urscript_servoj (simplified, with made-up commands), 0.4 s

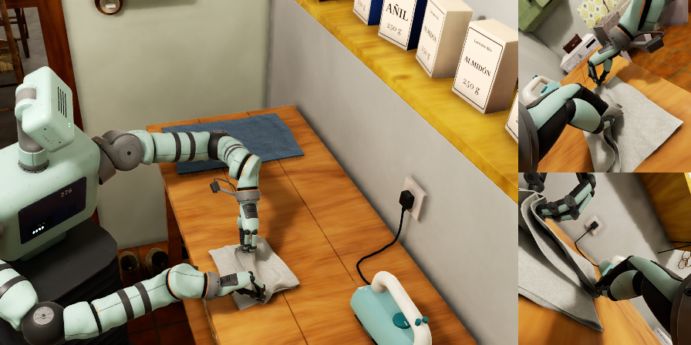R joints 88 16 -67 73 25 -32 67, 627 210 884, 40 46 -79, 52 59 61, 0, tips 11 40 103, 18 44 106, 3 42 105. L joints 36 74 -2 116 109 -86 36, 509 293 912, -3 -13 -99, -87 49 -4, 2, tips 14 -35 103, 17 -49 105, 4 -49 105. Torso joints 145. Camera 1198 -520 1924, -50 63 -59, 76 64 4
right: servoj([1.5381, 0.2791, -1.1727, 1.2706, 0.4277, -0.5663, 1.1733])
right: rq_move(255)
right: set_thumb([0.011, 0.040, 0.103])
right: set_index([0.018, 0.044, 0.106])
right: set_middle([0.003, 0.042, 0.105])
left: servoj([0.6233, 1.2876, -0.0356, 2.0220, 1.9022, -1.5055, 0.6312])
left: rq_move(248)
left: set_thumb([0.014, -0.035, 0.103])
left: set_index([0.017, -0.049, 0.105])
left: set_middle([0.004, -0.049, 0.105])
set_torso([0.145])

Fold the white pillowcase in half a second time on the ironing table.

right: servoj([1.5520, 0.2904, -1.1722, 1.2857, 0.4511, -0.5788, 1.1718])
right: set_thumb([0.014, 0.046, 0.101])
right: set_index([0.017, 0.036, 0.103])
right: set_middle([0.004, 0.039, 0.103])
left: servoj([0.6368, 1.3013, -0.0346, 2.0317, 1.9171, -1.5149, 0.6237])
left: rq_move(255)
left: set_thumb([0.015, -0.049, 0.096])
left: set_index([0.017, -0.036, 0.100])
left: set_middle([0.004, -0.044, 0.103])
